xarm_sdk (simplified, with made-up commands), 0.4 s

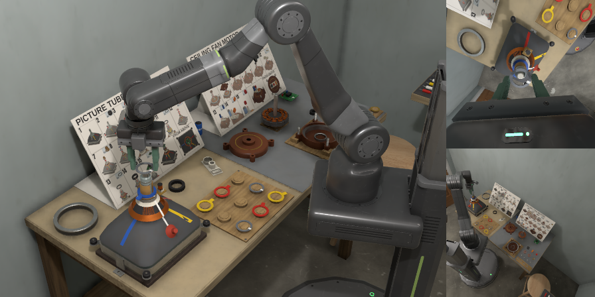R 590 207 278, 0 0 -100, -99 -12 0, 47. Base. Camera 152 1361 1198, 16 -80 -58, -98 -20 0
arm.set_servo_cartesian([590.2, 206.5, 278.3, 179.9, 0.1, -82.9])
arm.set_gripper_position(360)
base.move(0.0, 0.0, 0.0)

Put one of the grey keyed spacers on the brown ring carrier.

arm.set_servo_cartesian([589.5, 206.5, 265.7, 179.8, 0.1, -82.9])
arm.set_gripper_position(287)
base.move(0.1, 0.0, 0.0)
